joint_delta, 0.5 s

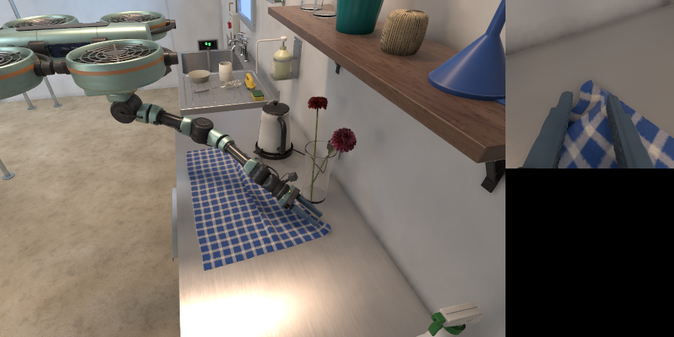R joints 16 76 92 42 145 22 -52, 670 -490 35, 67 -60 -44, -67 -75 0, 36. Torso joints 563. Camera 310 -1120 784, 17 77 -61, 98 -22 -1

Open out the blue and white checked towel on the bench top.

R436595517705273726635512
